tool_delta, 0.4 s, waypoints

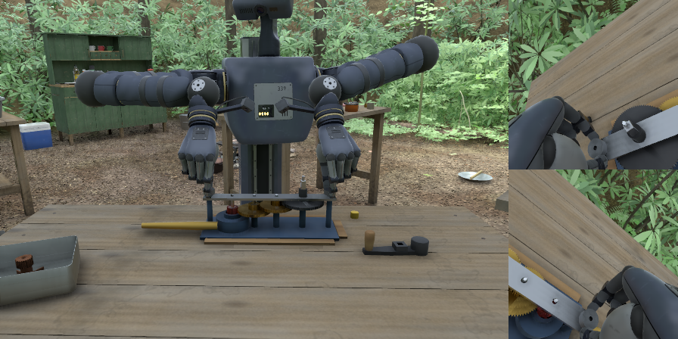R -101 265 782, 1 100 1, -2 1 -100, 10, tips 13 29 124, 15 63 125, 7 45 62, -10 43 56, -22 41 51. L 159 264 774, 1 100 1, -13 -1 99, 9, tips 15 -31 124, 16 -64 125, 7 -45 63, -10 -42 56, -22 -42 51. Base. Camera 360, 0 27 96, 100 1 0

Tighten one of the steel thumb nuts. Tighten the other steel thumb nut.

R502501500499499583490t507516495i502486496m500500500r500500500l501499500 L500500499500500583491t502485495i502517494m500500500r500500500l501501500 B500500500
